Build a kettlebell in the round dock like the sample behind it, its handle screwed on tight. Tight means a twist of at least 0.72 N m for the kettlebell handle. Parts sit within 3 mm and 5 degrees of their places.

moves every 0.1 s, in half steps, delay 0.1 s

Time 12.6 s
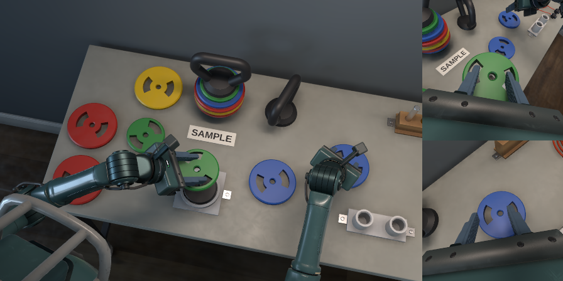C567 R589818374545574551575500433055e545797277 L495795357571566524532500405049e394802335

R509500500
R500500500500500500500
hold
L500500500
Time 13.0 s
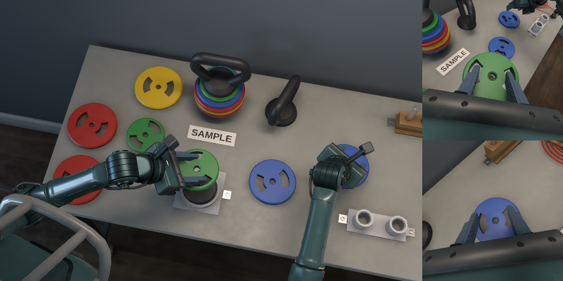C567 R591819374547573549572500430055e545797277 L495795357571566524532500405049e394802335

R498506501 L504508500
R500512500e505496496 L509518500
R501520502e508492492 L507524501
R501524502e506494493 L502526499
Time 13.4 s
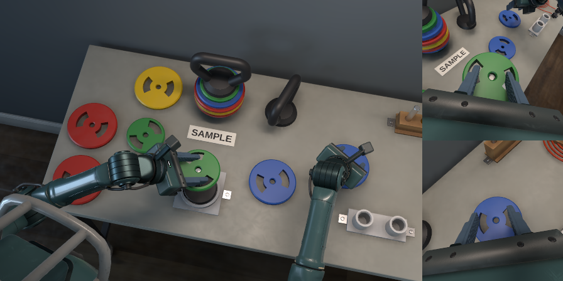C567 R591820374547573549572500431055e545796277 L496798357571566524532500405049e394803335

R500526500 L498542501
R500526500 L500558500
R500526500 L500570500
R500522500 L497574499
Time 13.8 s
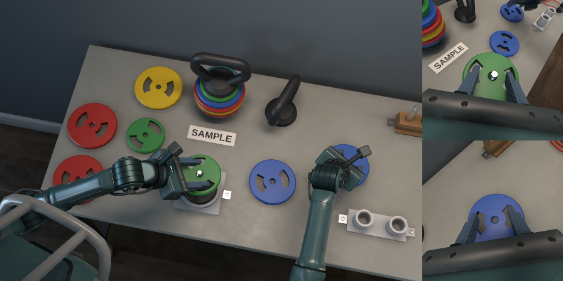C567 R591826375547573549572500431055e546796276 L497808357571566524532500405049e391806332

R500518500 L497572499
R500518500 L500564500
R500516500 L500548500
R498512501 L497530499
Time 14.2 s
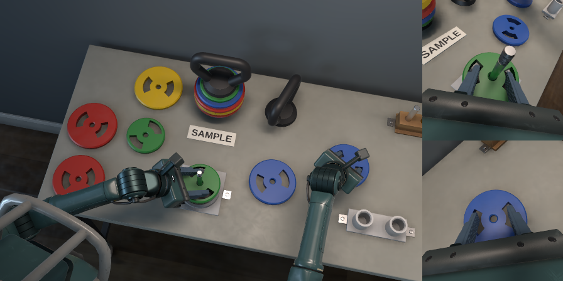C567 R591831375547573549572500431055e544798276 L497826357571566524532500405049e387811326

R498508501 L497512499
hold
hold
R502500499500500500460 L499510498496500502510
